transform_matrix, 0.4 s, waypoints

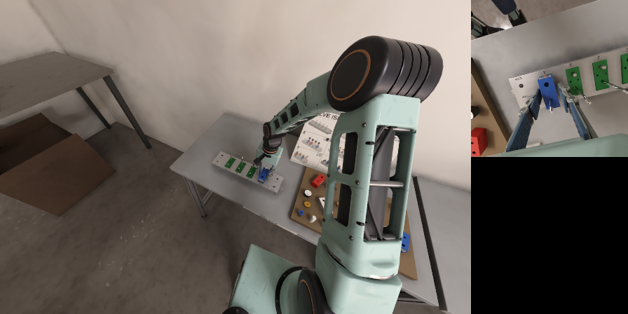R 450 212 43, 0 0 -100, 9 100 0, 41. Base. Head 24 50. Camera -10 166 695, 59 26 -77, 40 -92 0
matrix: -0.996 0.085 0.000 0.450 0.085 0.996 -0.003 0.212 0.000 -0.003 -1.000 0.043; gripper: 0.041
base: 0.000 0.000 0.000
head: 0.413 0.874

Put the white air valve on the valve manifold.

matrix: -0.996 0.085 0.000 0.449 0.085 0.996 -0.003 0.211 0.000 -0.003 -1.000 0.084
